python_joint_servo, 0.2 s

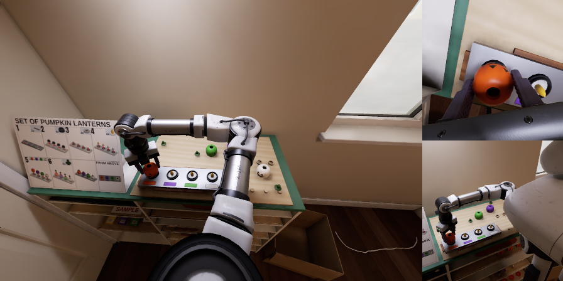R joints 28 95 -87 113 -85 91 -117, 640 217 949, 1 -1 -100, 37 -93 1, 57. Torso joints 652. Base. Camera 253 -8 1449, 73 -7 -68, -9 -100 0
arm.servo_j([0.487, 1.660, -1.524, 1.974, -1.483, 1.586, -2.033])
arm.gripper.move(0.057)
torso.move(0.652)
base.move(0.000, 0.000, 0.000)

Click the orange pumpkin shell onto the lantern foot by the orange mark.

arm.servo_j([0.488, 1.648, -1.541, 1.977, -1.500, 1.574, -2.032])
arm.gripper.move(0.047)
